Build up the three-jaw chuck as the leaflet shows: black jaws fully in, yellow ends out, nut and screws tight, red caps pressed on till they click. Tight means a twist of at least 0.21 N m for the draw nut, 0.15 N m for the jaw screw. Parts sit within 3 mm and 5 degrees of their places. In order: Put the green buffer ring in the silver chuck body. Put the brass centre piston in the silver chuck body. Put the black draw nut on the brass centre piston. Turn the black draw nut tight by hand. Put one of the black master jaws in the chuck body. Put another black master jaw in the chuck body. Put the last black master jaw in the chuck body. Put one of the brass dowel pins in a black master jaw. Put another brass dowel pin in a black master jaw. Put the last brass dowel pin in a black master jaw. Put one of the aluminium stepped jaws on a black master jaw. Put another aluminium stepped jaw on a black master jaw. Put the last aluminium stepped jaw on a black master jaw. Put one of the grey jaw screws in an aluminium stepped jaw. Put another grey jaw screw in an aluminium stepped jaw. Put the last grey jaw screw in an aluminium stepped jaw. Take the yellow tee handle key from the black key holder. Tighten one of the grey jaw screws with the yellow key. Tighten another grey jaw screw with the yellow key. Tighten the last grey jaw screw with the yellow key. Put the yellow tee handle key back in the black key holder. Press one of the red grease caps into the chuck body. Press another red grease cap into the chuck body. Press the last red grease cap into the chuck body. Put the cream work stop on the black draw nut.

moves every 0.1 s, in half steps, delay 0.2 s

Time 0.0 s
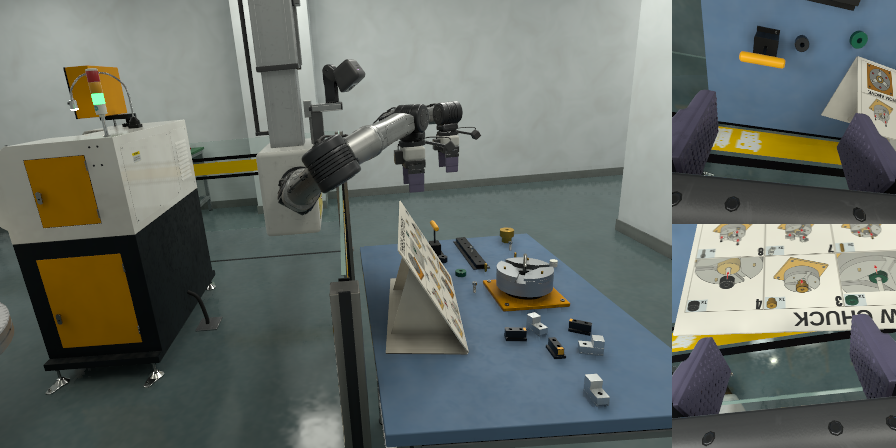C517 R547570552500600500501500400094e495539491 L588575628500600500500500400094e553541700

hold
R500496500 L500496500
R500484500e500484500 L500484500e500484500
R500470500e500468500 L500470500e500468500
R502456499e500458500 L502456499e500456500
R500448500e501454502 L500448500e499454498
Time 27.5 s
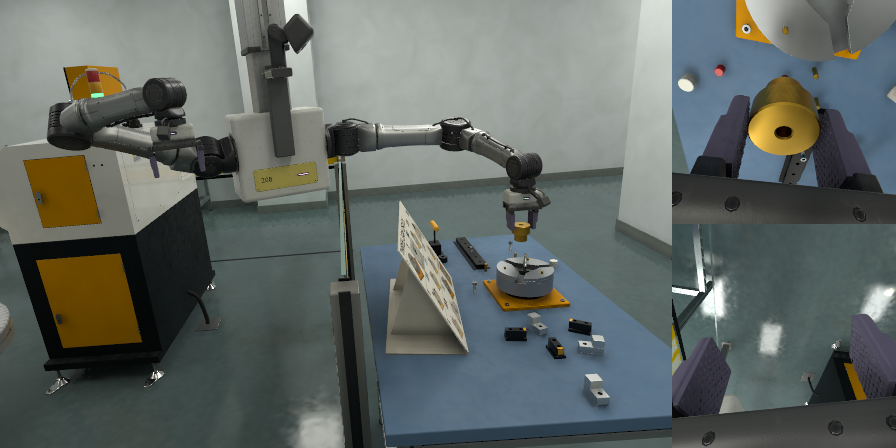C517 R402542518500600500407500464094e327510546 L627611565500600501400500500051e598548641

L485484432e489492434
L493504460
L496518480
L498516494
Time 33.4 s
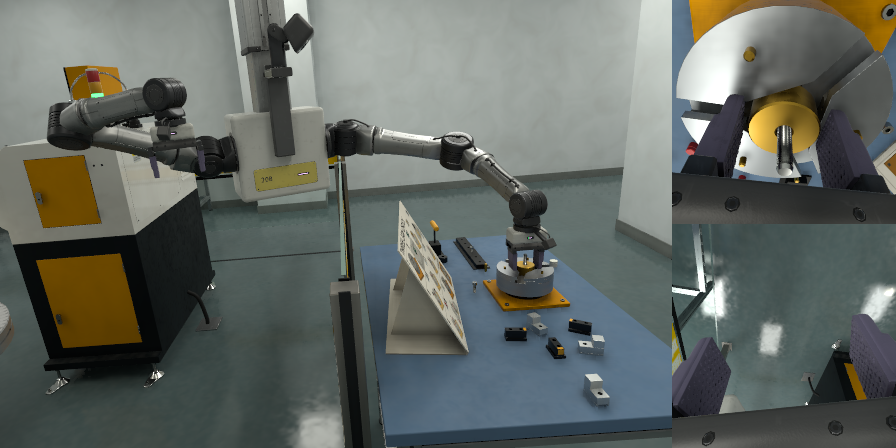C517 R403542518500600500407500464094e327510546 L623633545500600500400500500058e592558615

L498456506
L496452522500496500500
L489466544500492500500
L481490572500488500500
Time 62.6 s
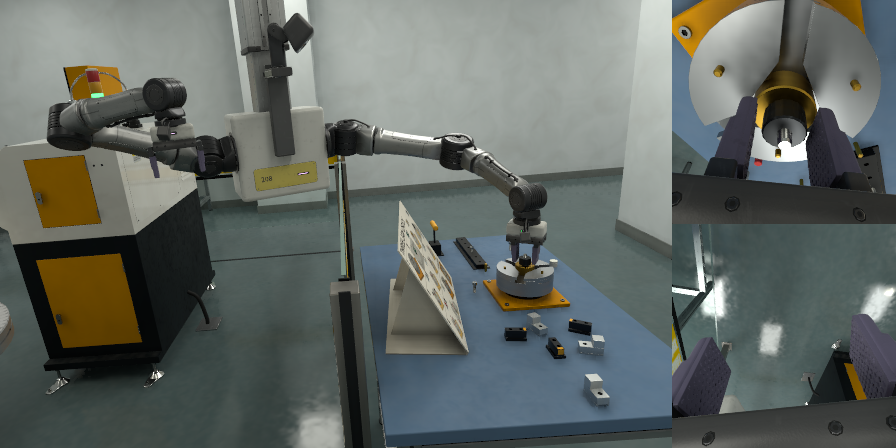C517 R402542518500600500407500464094e327510546 L623628545500600500412500547041e593559618

L500500500500382500500e500498498
L500500500500384500500
L500498498500384500500
L500500500500384500500e500498498
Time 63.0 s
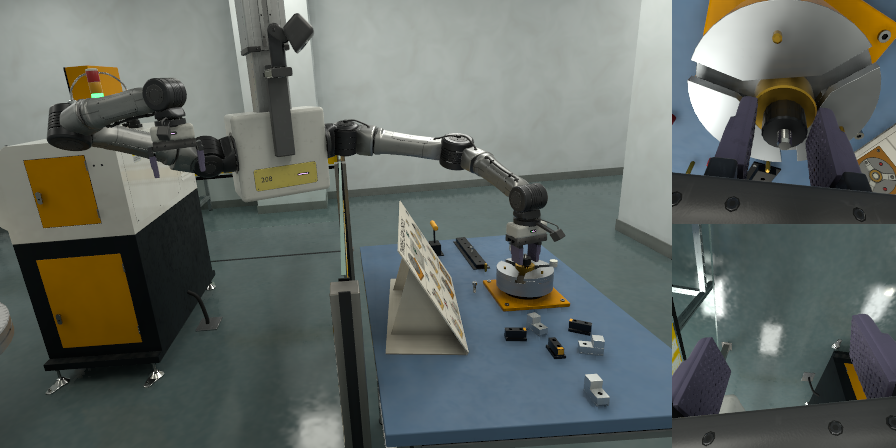C517 R402542518500600500407500464094e327511546 L623628545500600501411500454041e593559617

L500500500500384500500
L500500500500382500500
L500502502500384500500
L500500500498398500500e502496502
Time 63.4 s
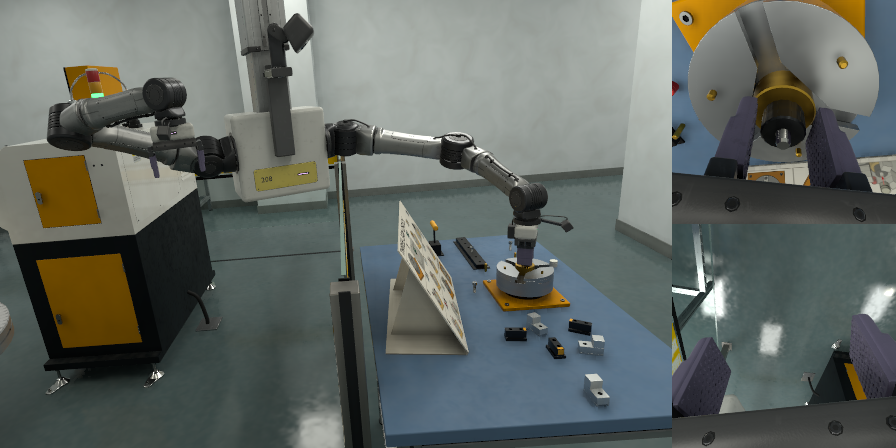C517 R403541518500600500407500464094e327510546 L623628545500600500466500406041e593559617

L500500500498420500500
L500498500500452500500
L500500500500480500500
L500500500500496500500
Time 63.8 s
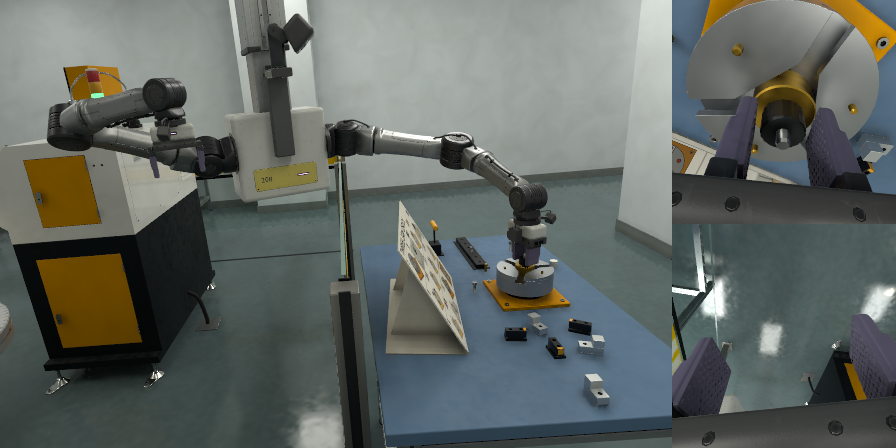C517 R402542518500600500407500464094e327511546 L623628545500600499538500408041e593558618

hold
L500500500500500500460
hold
hold
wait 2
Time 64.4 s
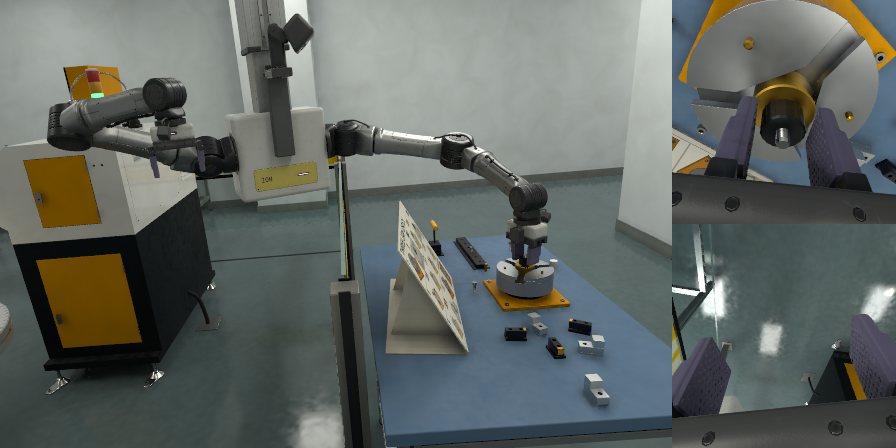C517 R403542518500600500407500464094e327511546 L623628545500600500546500411041e593559618

hold
hold
hold
hold
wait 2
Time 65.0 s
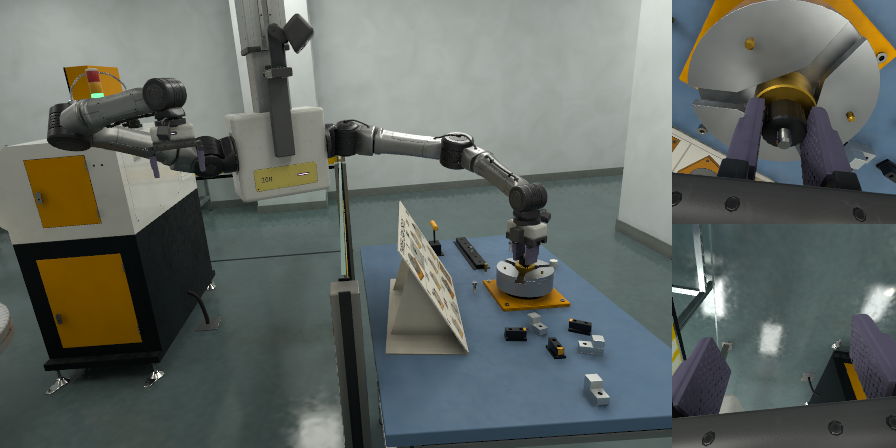C517 R402542518500600500407500464094e327511546 L623628545500600500546500411031e593559618

L500500500500514500500
L500500500500536500500
L500500500500564500500
L500500500500590500500
L500500500500606500500e500496496
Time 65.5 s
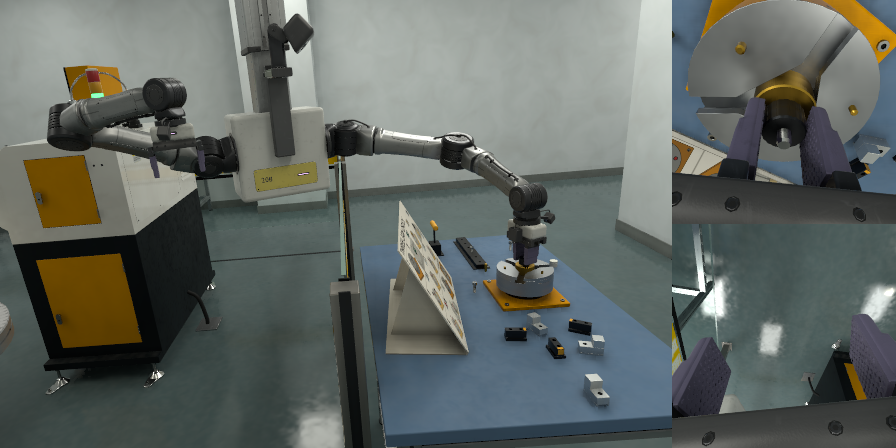C517 R402542518500600500407500464094e327511546 L623628545500600500522500403031e593559618

L500500500500610500500
L500500500500608500500
L500500500500610500500
L500500500500610500500e500498498
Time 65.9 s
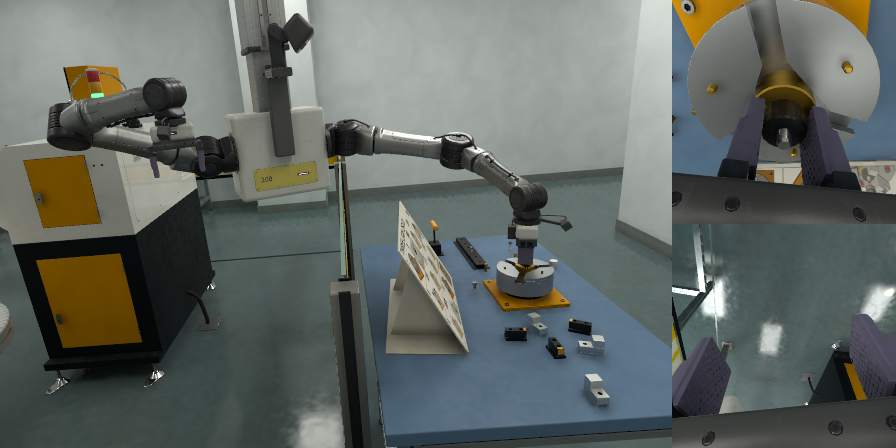C517 R403542518500600500407500464094e327510546 L623628545499600500447500415031e593559618

L500500500500610500500
L500500500500610500500
L500500500500610500500
L500500500500610500500e500496500
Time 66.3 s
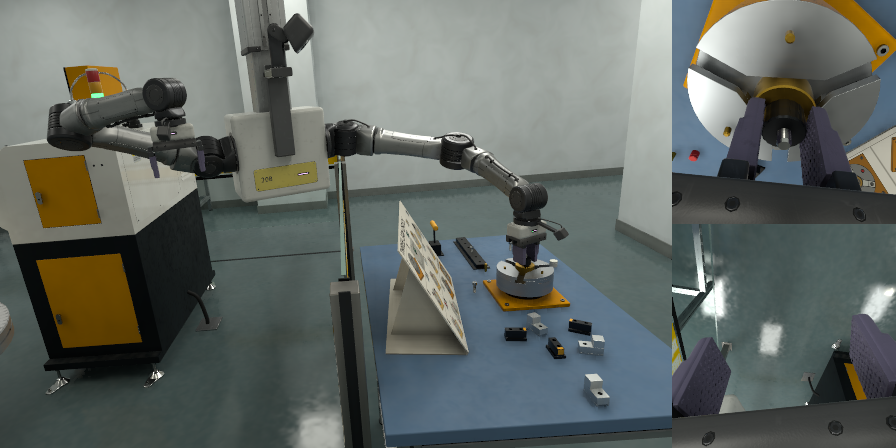C517 R402542518500600500407500464094e327510546 L623628545500600500405500470031e593559618

L500500500500610500500
L500500500500610500500
L500500500500608500500
L500500500500610500500e500496500
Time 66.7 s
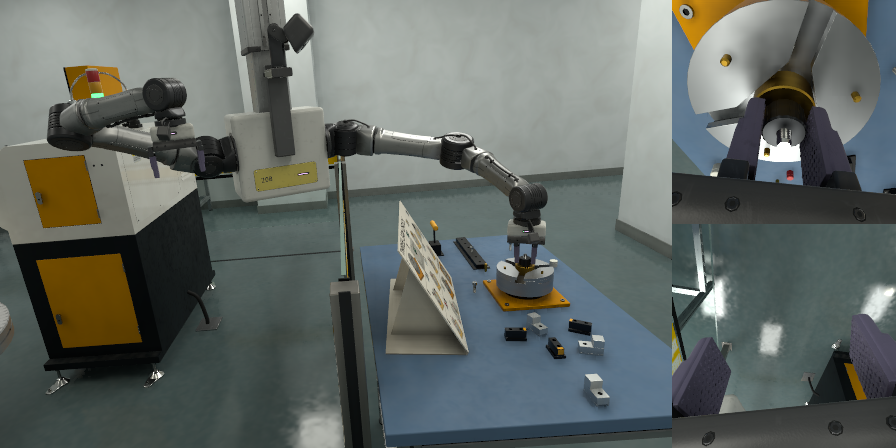C517 R403542518500600500407500464094e327510546 L623629545500600501412500548031e593559617

L500500500500610500500
L500500500500610500500
L500500500500610500500
L500500500500596500500
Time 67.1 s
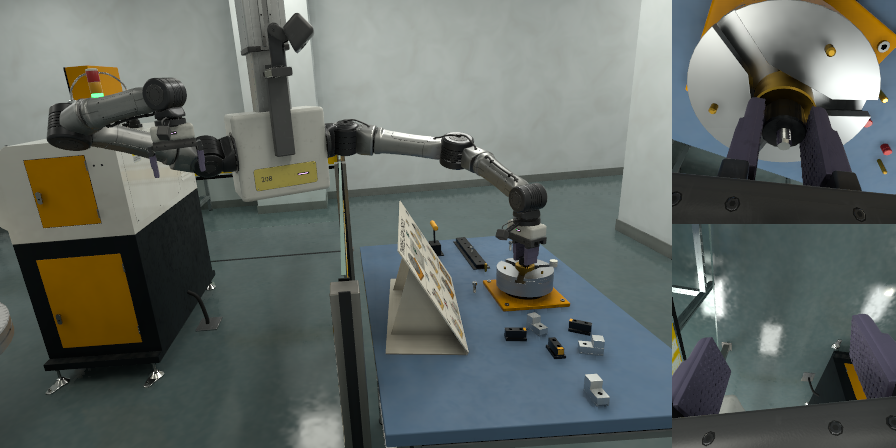C517 R403541518500600500407500464094e327510546 L623629545500600501474500596031e593559618

L500500500500574500500e500496502
L500500500500546500500
hold
L500500500500506500500
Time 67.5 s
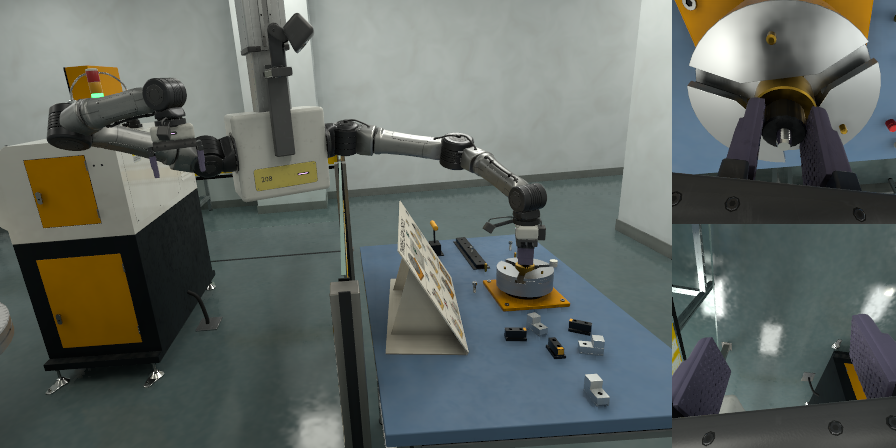C517 R403542518500600500407500464094e327510546 L623629545501600500535500594031e593559618

hold
hold
L500500500500508500500
L500500500500518500500
L500500500500526500500
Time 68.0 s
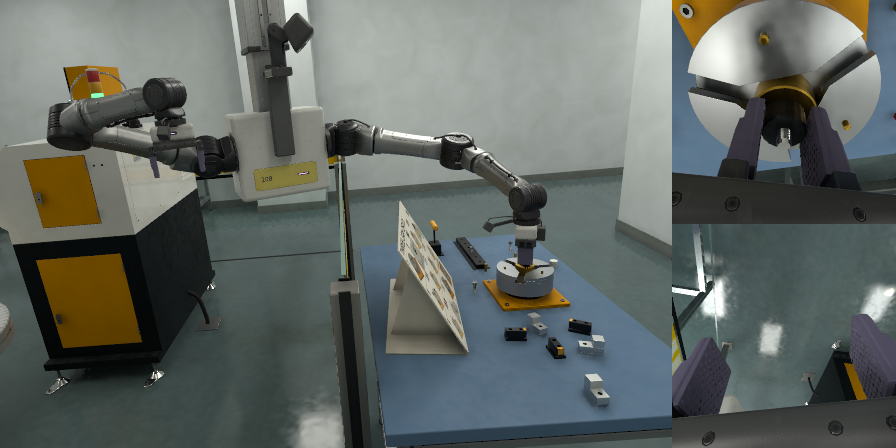C517 R403542518500600500407500464094e327510546 L623629545501600500540500592031e593559618

L500500500500530500500
L500500500500522500500
L500500500500512500500
hold
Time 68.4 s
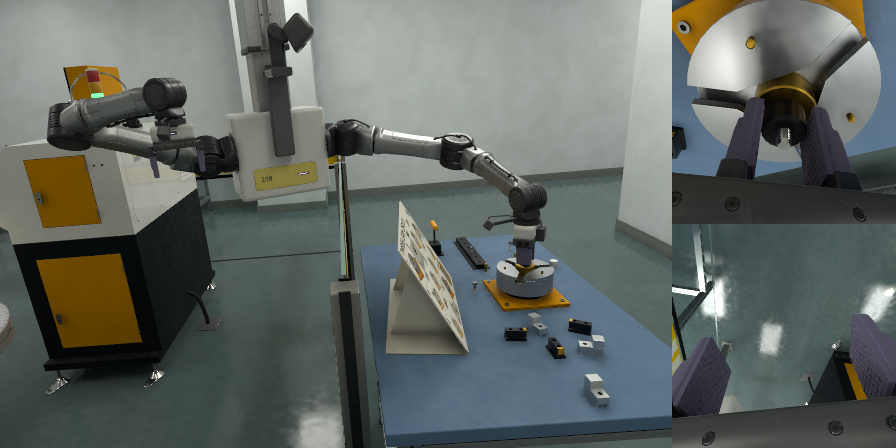C517 R403542518500600500407500464094e327510546 L623629545500600500554500584032e593559618

hold
L500500500500500500510
L500500500500500500507
hold
hold
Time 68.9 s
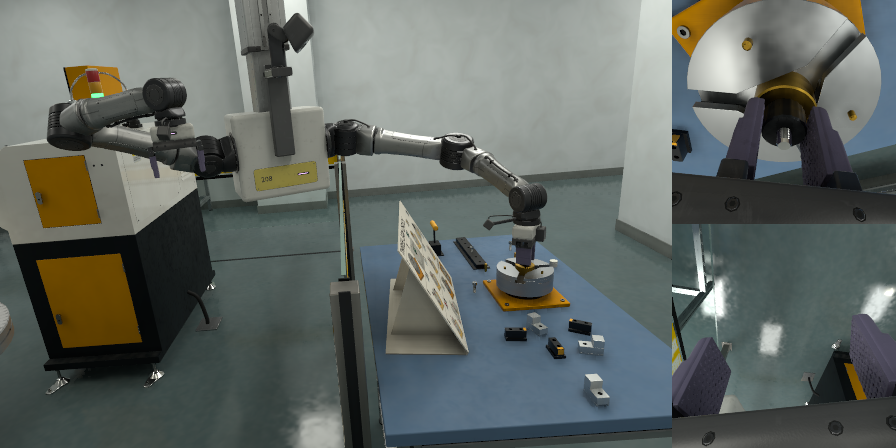C517 R403542518500600500407500464094e327510546 L623629545500600500556500583031e593559618

hold
hold
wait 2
L498470504500494500500
L494440510500486500500
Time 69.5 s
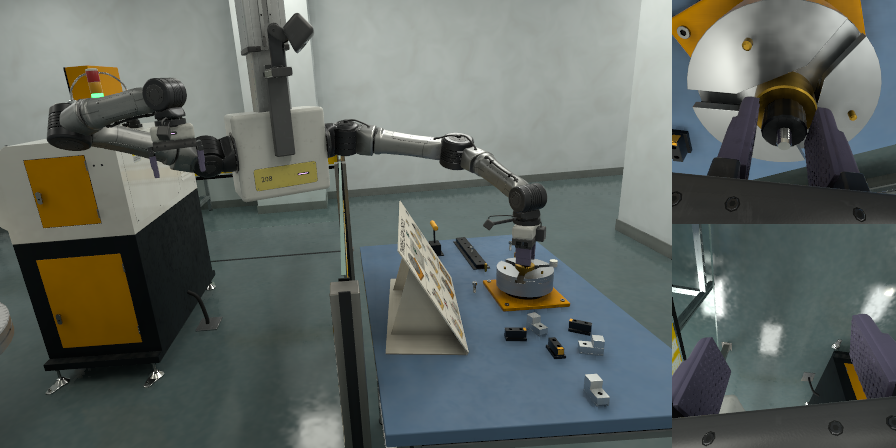C517 R403542518500600500407500464094e327510546 L623629545500600500556500583038e593559618

L492434518500474500500
L488450524500464500500e511470538
L488472516500474502500
L494490506500490502500
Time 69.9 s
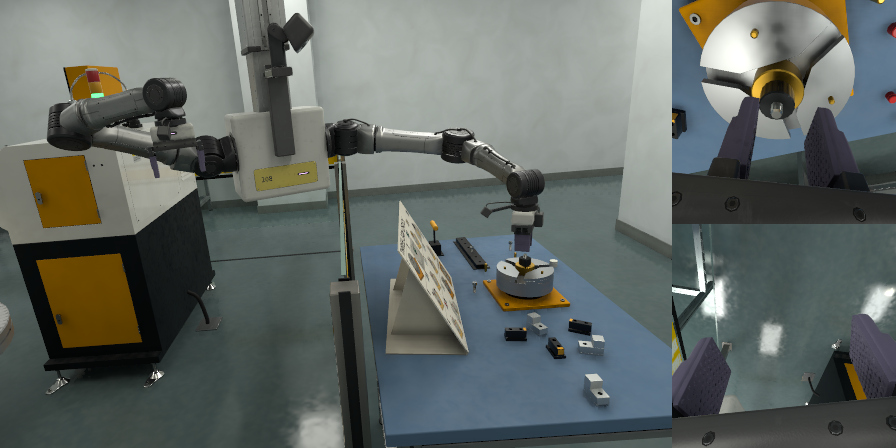C517 R403542518500600500407500464094e327510546 L621617549501600500541500591038e596553625

hold
hold
B500500499
B502504492
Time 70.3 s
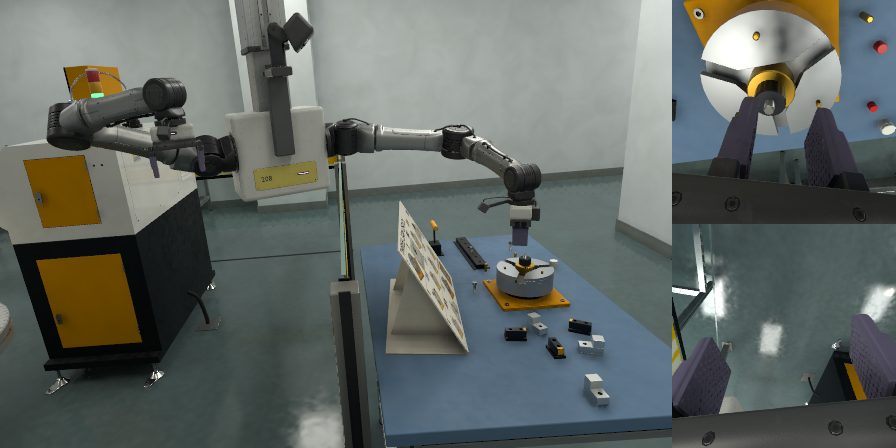C517 R402542518500600500407500464094e327510546 L620616549500600500537500593038e596552626

B504511479
B507519464
B509526450
B510533439
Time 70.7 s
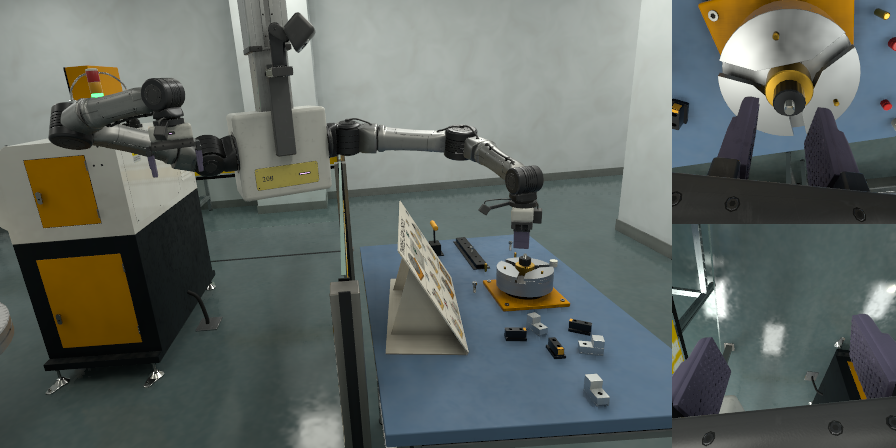C517 R401541520500600500405500468094e327510549 L619616542500600500540500591038e598552622

B510537432
B509540428
B507541426
L500500500 B505540428
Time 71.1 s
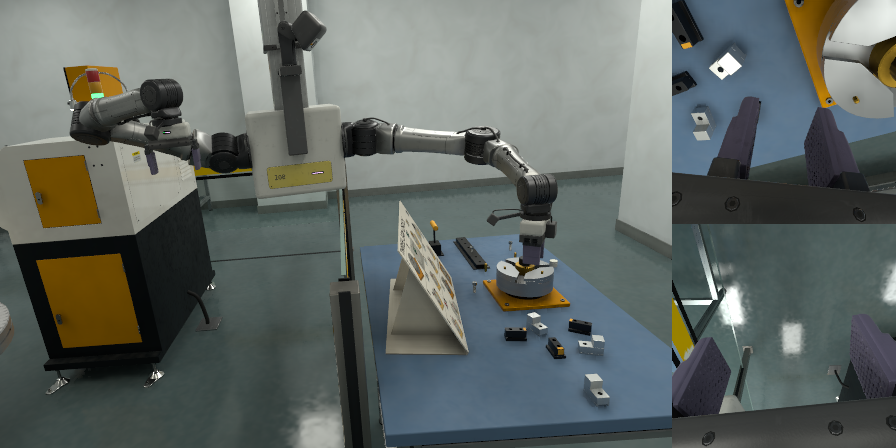C517 R396542531500600500401500486094e328510571 L615616513500600500556500583038e607553596

B502536434
B500531444
B499524456
B498516470
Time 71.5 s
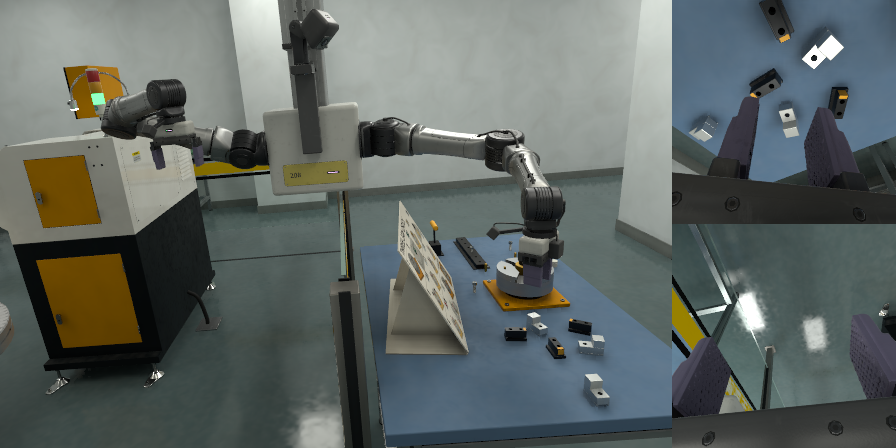C517 R393542548500600500400500508094e337510606 L603616482500600500573500568038e614552561

B499508485
hold
hold
hold
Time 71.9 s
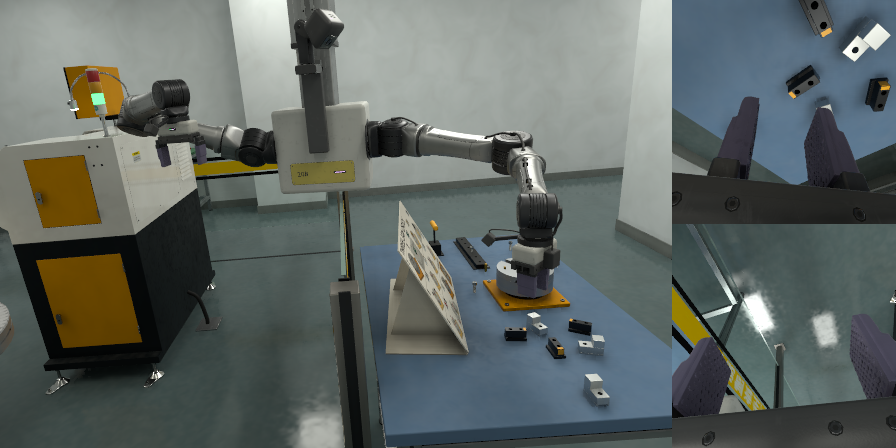C517 R393542553500600500401500514094e341510614 L599616475500600500577500564038e614553554

hold
hold
L500518509500486500494
L498540522500472500500
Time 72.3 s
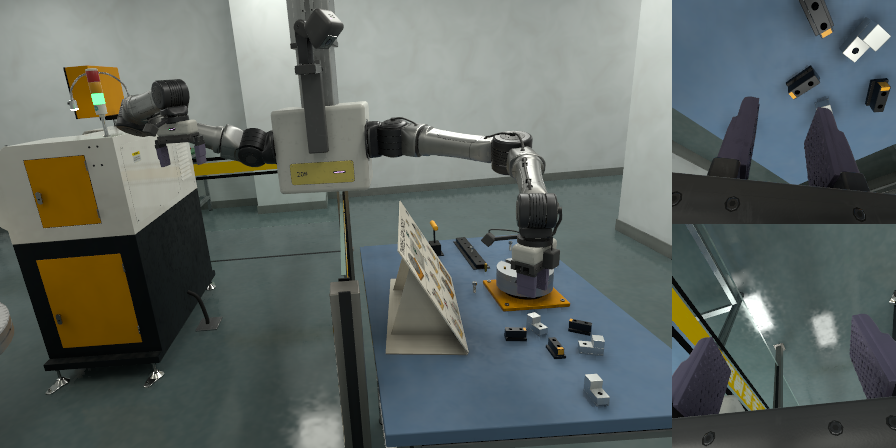C517 R393542553500600500401500514094e340510614 L599616476500600500577500564038e614552554

L499566537500456500500
L497580542500444500500
L497586547500438500500
L498582544500442500500
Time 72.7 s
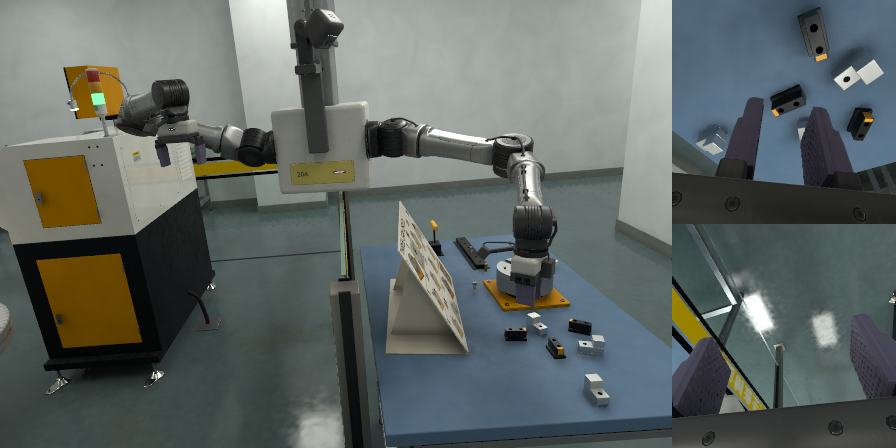C517 R393542553500600500401500514094e340510614 L598628482500600500555500584032e616557558

L498566535500454500500
L499546523500468500500
L499522512500482500500
hold
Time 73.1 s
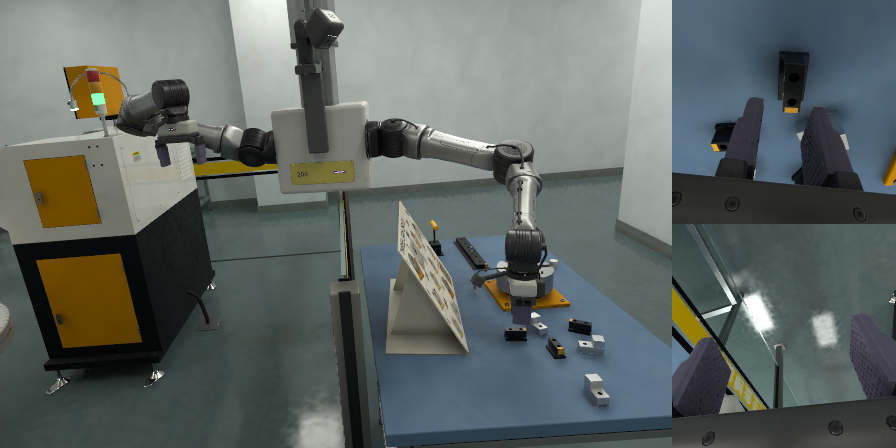C517 R393542553500600500401500514094e340510614 L598641489500600500525500597032e618561560

hold
hold
hold
L494514501500496500500
L490530503500492500500e492506493
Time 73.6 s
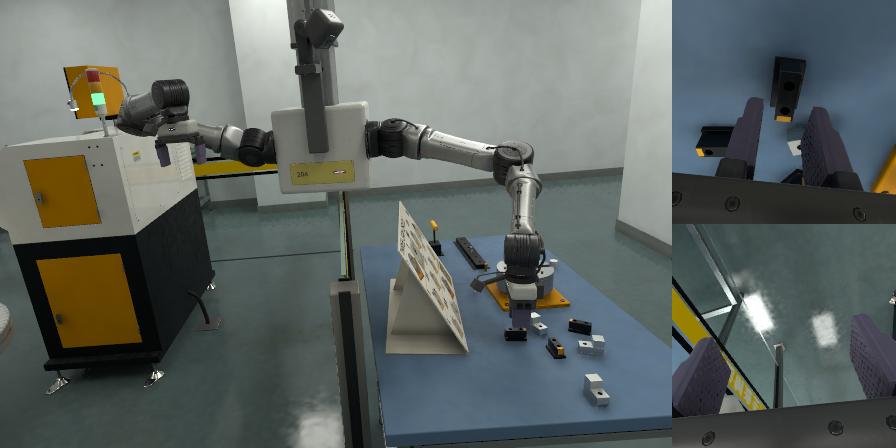C517 R393542553500600500401500514094e340510614 L598643490500600500520500598032e618562561

L488536504501494502500e490508489
L494530501
L500518500500498500500
hold
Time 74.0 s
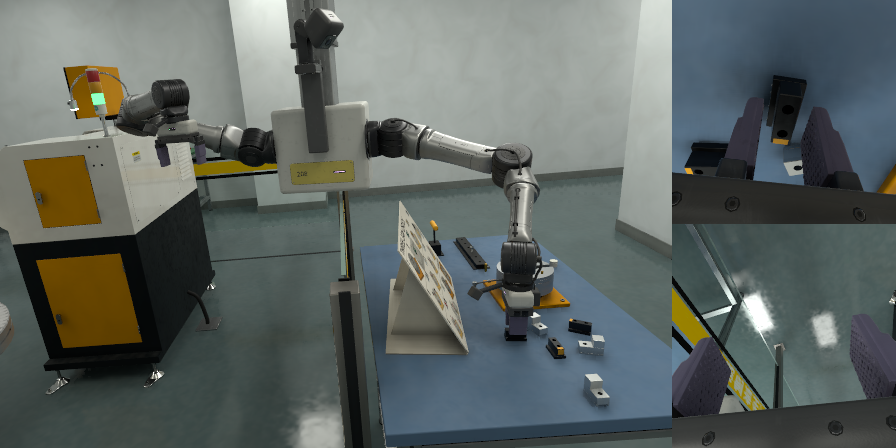C517 R393542553500600500401500514094e340510614 L596649491500600500516500599032e616563559

hold
hold
L500500500500500500468
hold
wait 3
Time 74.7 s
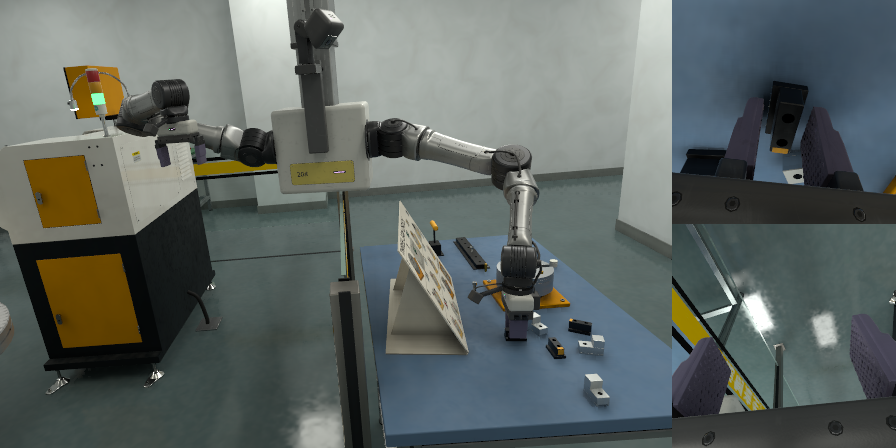C517 R393542553500600500401500514094e340510614 L596650491500600500515500599032e616564559

hold
hold
hold
hold
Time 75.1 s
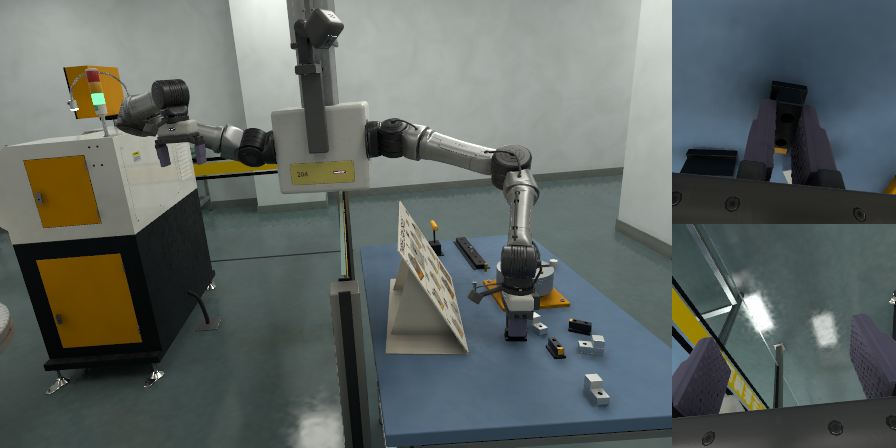C517 R393542553500600500401500514094e340510614 L596650491500600500515500599016e616564559

hold
L500472500
L499444503500498500500
L499424516500488500500
L496424536500472500500
L491444564500452500500
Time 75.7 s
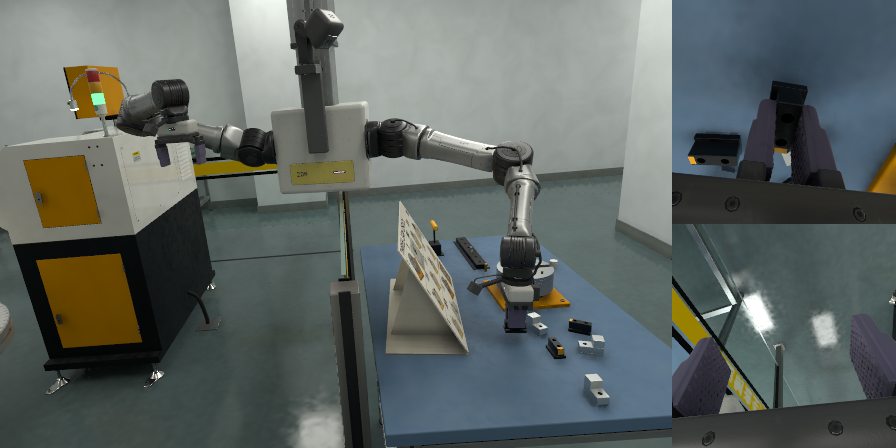C517 R393541553500600500401500514094e340510614 L596641492500600500512500599016e619560562

L486468584500436500500
L484482599501426502500
L484484603501420502500
L490482605501418502500
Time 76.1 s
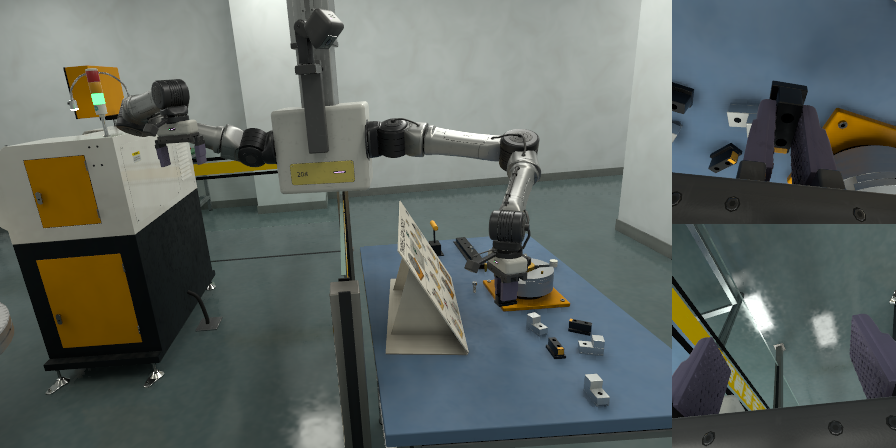C517 R393542553500600500401500514094e340510614 L593632508500600499469501595016e628554576

L496482604503420501500
L505482604503420501500
L510482601500420500500
L521482600500418500500
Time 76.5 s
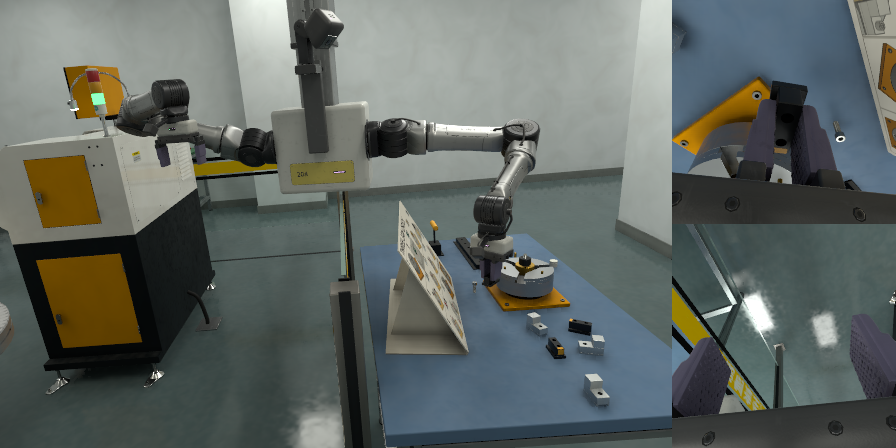C517 R393542553500600500401500514094e340510614 L592628527500600500426500568016e633550588

L527482599501418502500e513464597
L536482598501420502500e506464605
L540482597501422502500e498464607
L541484591503424501500e493460601
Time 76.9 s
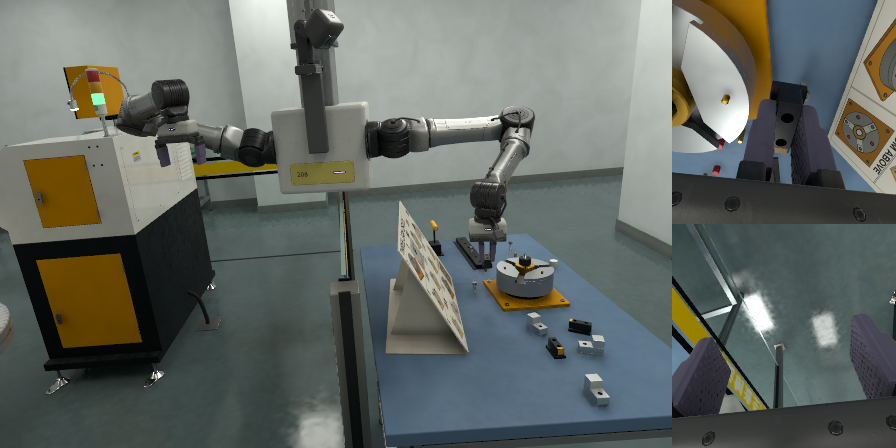C517 R393542553500600500401500514094e340510614 L598624551500600499400500507016e637540613

L537488582502432499500e487468591
L530504566500446500500e487478570
L523526547500460500500
L513544525500478500500
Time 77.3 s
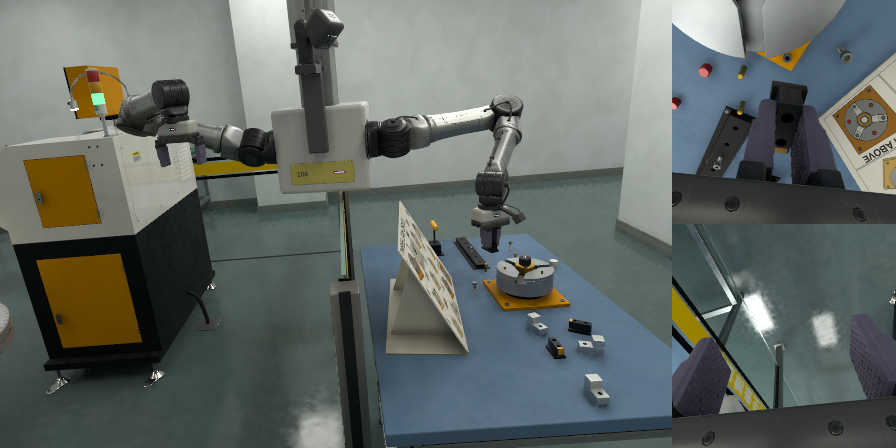C517 R393542553500600500401500514094e340510614 L605622567500600500407500463016e635534628

L506552503500492500500
L509538484
L515520474
L512506480
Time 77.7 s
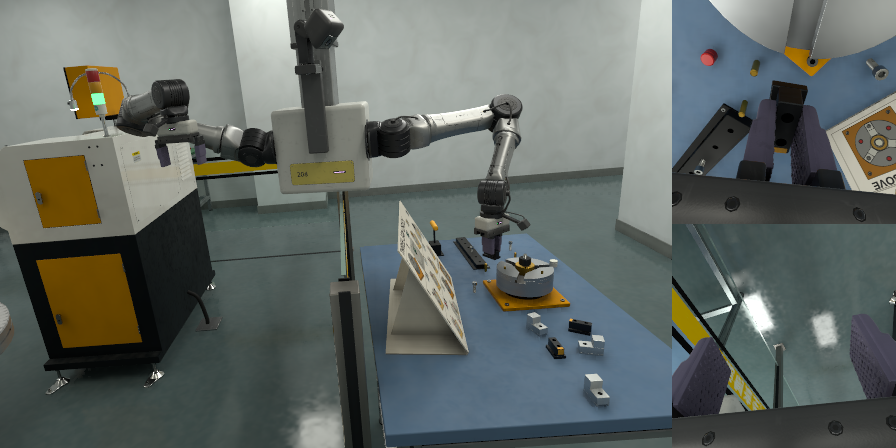C517 R393541553500600500401500514094e340510614 L608632570500600500413500450016e635535629

hold
hold
hold
hold
